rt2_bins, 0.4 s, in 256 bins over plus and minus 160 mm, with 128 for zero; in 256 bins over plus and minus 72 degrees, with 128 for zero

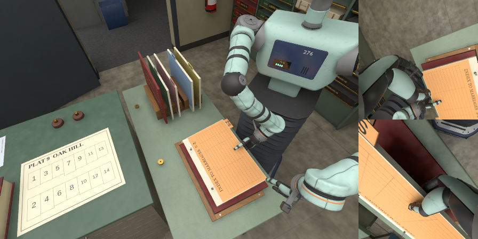R 386 -52 913, 86 -50 -11, -10 6 -99, 5, tips 13 30 104, 18 48 105, 3 49 105. L 546 127 1109, -20 -76 -62, 18 -65 74, 30, tips 12 -18 104, 17 -60 105, 3 -60 105. Base. Camera 860 62 1736, -45 -43 -78, -60 80 -9

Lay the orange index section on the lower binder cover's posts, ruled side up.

0 126 130 102 132 134 128 255 125 103 141 130 146 137 127 135 131 128 128 128 128 128 128 162 128 128 128 128 128 128 128 128 128 128 128 128
